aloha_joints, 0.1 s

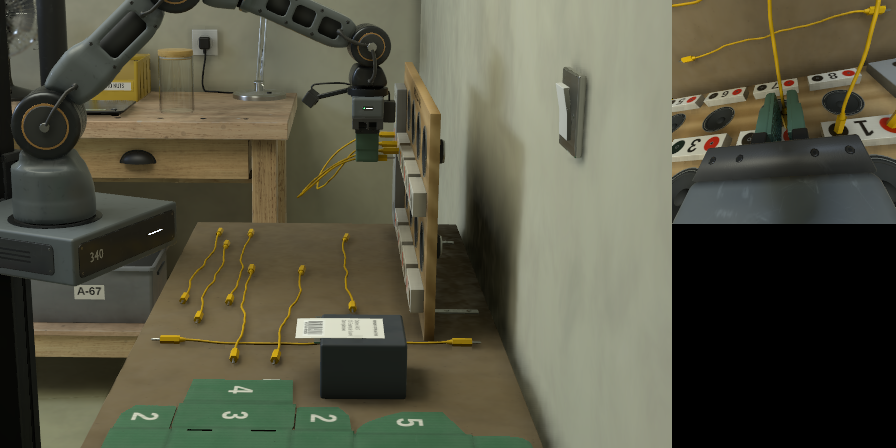R joints -31 37 77 0 66 7, 520 278 207, 0 0 -100, -41 91 0, 11. Torso joints 504. Base. Camera 1282 -1488 568, -41 88 -25, 91 42 1
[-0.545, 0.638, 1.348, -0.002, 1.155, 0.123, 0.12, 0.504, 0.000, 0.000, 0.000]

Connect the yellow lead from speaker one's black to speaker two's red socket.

[-0.543, 0.665, 1.304, -0.004, 1.166, 0.121, 0.00, 0.504, 0.000, 0.000, 0.000]
